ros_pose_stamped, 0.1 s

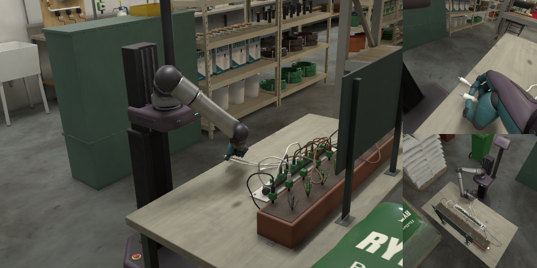R 358 59 41, -41 -10 -91, -24 97 0, 1, tips 18 35 106, 19 57 108, 6 45 63, -10 43 56, -22 42 51. Base. Camera 1399 -1239 845, -63 68 -38, 75 66 -6
pose: {position: {x: 0.3575, y: 0.0594, z: 0.0412}, orientation: {x: 0.118, y: -0.969, z: 0.027, w: 0.216}}
gripper: {position: 0.0009}
thumb: {thumb_x: 0.0180, thumb_y: 0.0351, thumb_z: 0.1059}
index: {index_x: 0.0189, index_y: 0.0569, index_z: 0.1077}
middle: {middle_x: 0.0065, middle_y: 0.0450, middle_z: 0.0629}
ring: {ring_x: -0.0099, ring_y: 0.0426, ring_z: 0.0556}
little: {little_x: -0.0218, little_y: 0.0415, little_z: 0.0507}
base: {forward: 0.0000, left: 0.0000, turn_left: 0.000}

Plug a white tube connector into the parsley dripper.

pose: {position: {x: 0.3778, y: 0.0347, z: 0.0594}, orientation: {x: 0.013, y: -0.976, z: 0.003, w: 0.218}}
gripper: {position: 0.0000}
thumb: {thumb_x: 0.0188, thumb_y: 0.0450, thumb_z: 0.1009}
index: {index_x: 0.0206, index_y: 0.0468, index_z: 0.1022}
middle: {middle_x: 0.0065, middle_y: 0.0445, middle_z: 0.0632}
ring: {ring_x: -0.0099, ring_y: 0.0428, ring_z: 0.0556}
little: {little_x: -0.0214, little_y: 0.0415, little_z: 0.0506}
base: {forward: 0.0001, left: 0.0002, turn_left: 0.000}
